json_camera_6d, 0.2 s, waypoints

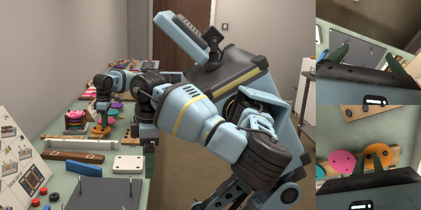R -254 92 1450, -1 95 32, -5 32 -95, 25. L -27 152 810, -2 95 31, 10 31 -94, 110. Base. Camera 604, 2 -95 -32
{"right": {"position": [-0.254, 0.092, 1.450], "rotation": [0.999, 0.029, -0.043, -0.050, 0.320, -0.946], "gripper": 0.025}, "left": {"position": [-0.027, 0.152, 0.810], "rotation": [0.995, -0.016, 0.095, 0.095, 0.314, -0.944], "gripper": 0.110}, "base": [0.000, 0.000, 0.000]}

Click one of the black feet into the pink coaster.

{"right": {"position": [-0.254, 0.089, 1.449], "rotation": [0.999, 0.028, -0.043, -0.050, 0.319, -0.946], "gripper": 0.025}, "left": {"position": [-0.027, 0.152, 0.810], "rotation": [0.995, -0.016, 0.095, 0.095, 0.314, -0.944], "gripper": 0.110}, "base": [0.000, 0.000, 0.000]}
